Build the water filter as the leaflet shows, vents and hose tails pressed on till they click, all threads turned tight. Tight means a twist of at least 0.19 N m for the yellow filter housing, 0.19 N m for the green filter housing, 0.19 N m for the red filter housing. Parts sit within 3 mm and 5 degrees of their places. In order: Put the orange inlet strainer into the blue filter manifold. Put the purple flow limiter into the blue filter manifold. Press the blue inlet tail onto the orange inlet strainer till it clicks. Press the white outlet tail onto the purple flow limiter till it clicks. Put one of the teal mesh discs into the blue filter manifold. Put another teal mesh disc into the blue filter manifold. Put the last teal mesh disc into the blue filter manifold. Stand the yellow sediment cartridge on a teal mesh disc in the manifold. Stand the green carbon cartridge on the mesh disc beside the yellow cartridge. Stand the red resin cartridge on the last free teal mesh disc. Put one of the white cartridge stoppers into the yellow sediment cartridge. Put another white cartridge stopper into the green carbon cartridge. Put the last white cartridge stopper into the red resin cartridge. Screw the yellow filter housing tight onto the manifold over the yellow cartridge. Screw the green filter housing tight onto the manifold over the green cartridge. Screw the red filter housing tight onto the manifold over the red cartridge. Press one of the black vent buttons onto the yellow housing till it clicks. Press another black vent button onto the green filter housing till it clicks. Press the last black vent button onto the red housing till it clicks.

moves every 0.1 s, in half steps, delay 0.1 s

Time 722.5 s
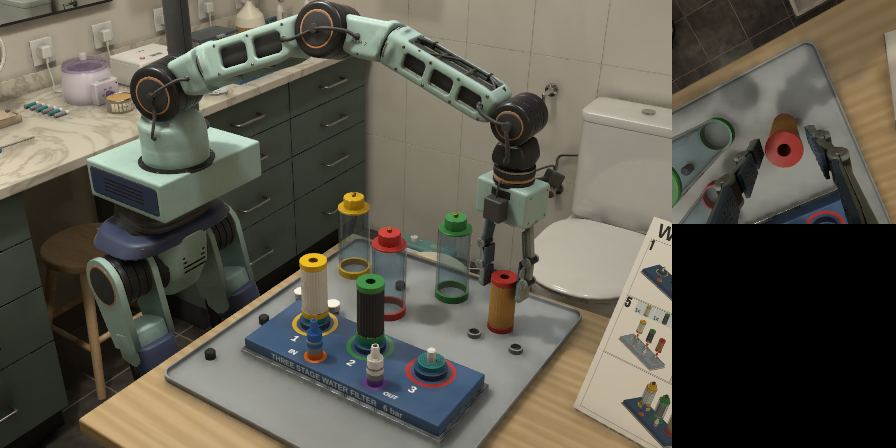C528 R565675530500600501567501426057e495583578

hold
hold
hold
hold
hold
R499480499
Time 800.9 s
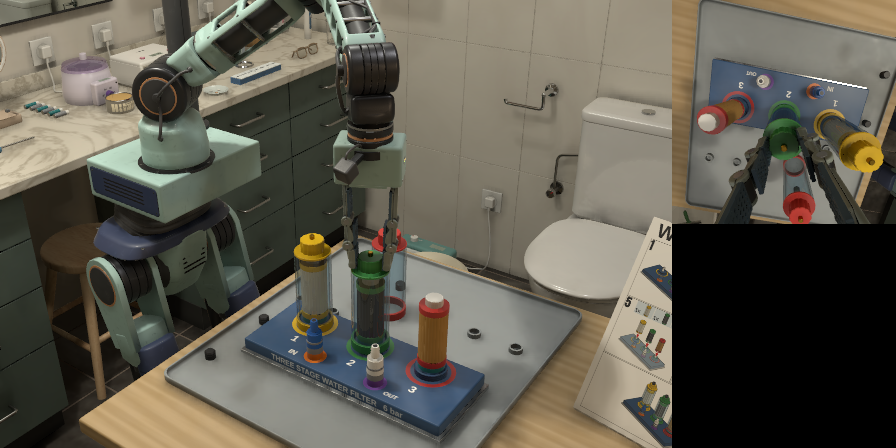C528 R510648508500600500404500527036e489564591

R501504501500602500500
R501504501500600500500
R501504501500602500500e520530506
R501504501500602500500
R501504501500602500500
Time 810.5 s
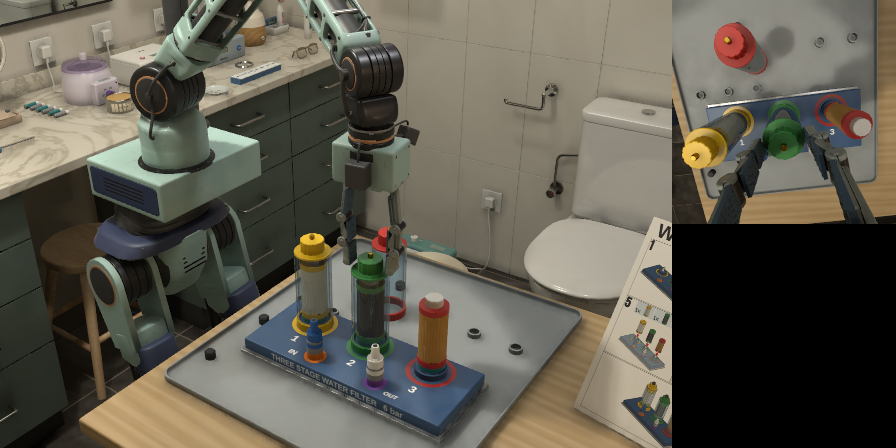C528 R510649508499600501592501461055e471550580

R500502500500540500500
R501502501500582500500
R501502501500600500500e525512518
R501502501500604500500
R501502501500602500500
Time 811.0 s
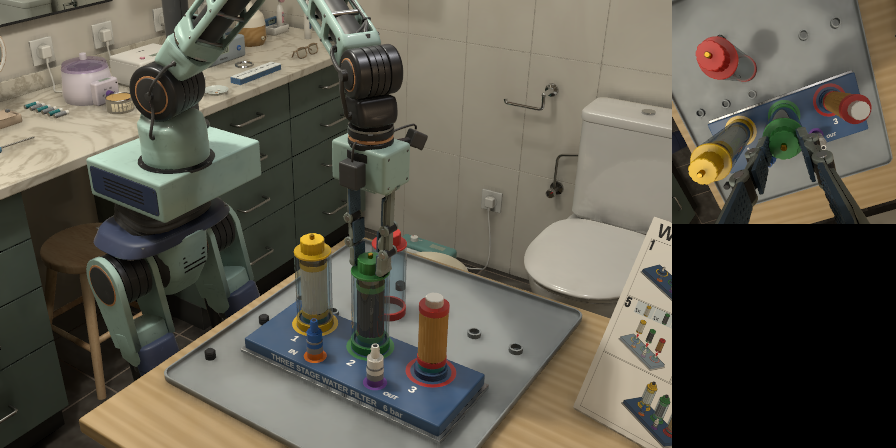C528 R510649508499600501569501428036e473551582

R501502501500604500500e525516518
R501502501500602500500
R501502501500600500500
R501502501500604500500e527520516
R501502501500602500500
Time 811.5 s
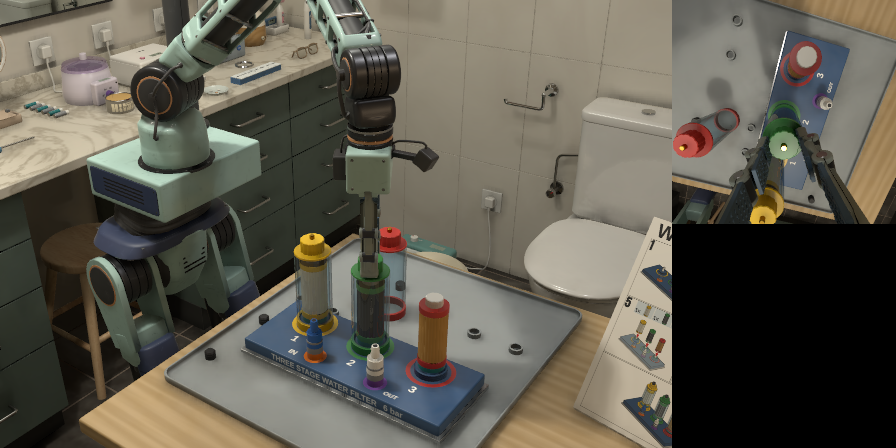C528 R510649508500600501480501402036e479555586

R501502501500602500500
R500502500500602500500
R501502499500604500500e527528513
R501502499500602500500
R500502500500604500500
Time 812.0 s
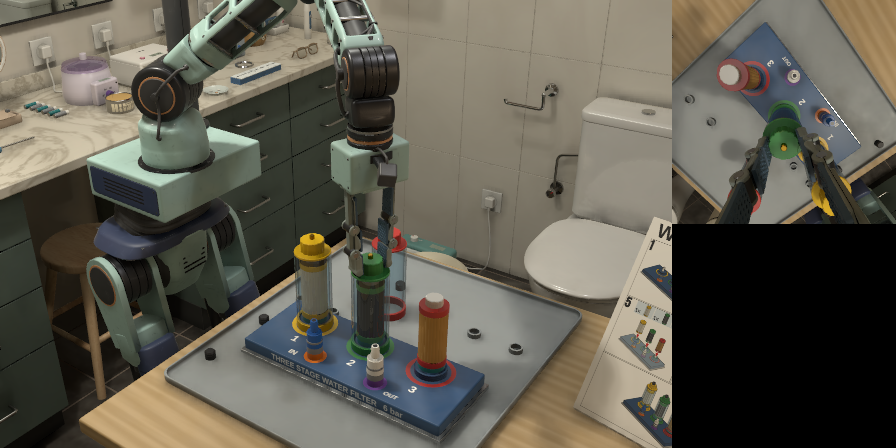C528 R510649508500600500409500460036e486560590

R500502500500604500500e524526510
R500502500500602500500
R500502500500604500500
R500502500500602500500e522530506
R500504500500602500500
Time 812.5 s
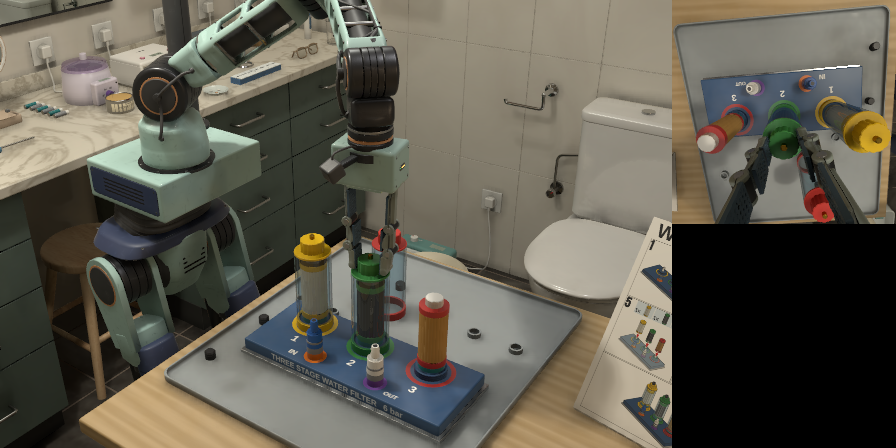C528 R510649508500600500415500552036e491567592

R500504500500604500500
R500504500500602500500e518528505
R500504500500602500500
R500504500500594500500
R500502500500560500500
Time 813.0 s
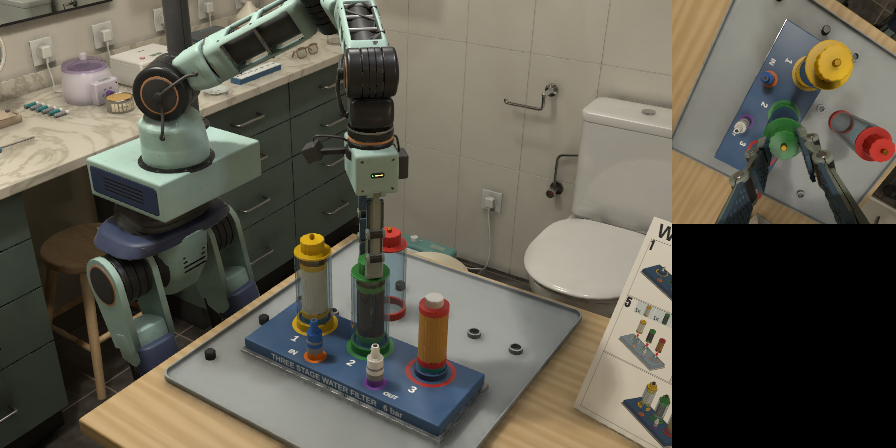C528 R510650508500600500494500600036e496574594

R500502500501524501500
hold
R500502500500504500500
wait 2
R500502500500504500518
hold
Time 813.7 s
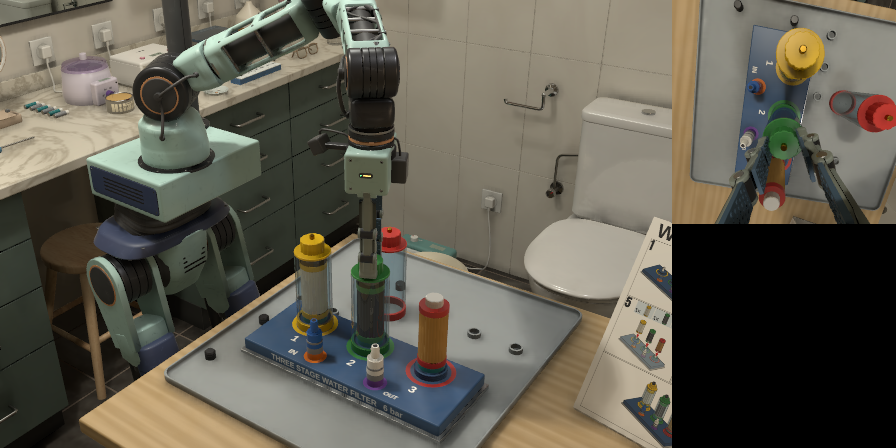C528 R510650508499600500519500598036e497576594

hold
hold
R500500500
hold
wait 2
R500478500e497496500
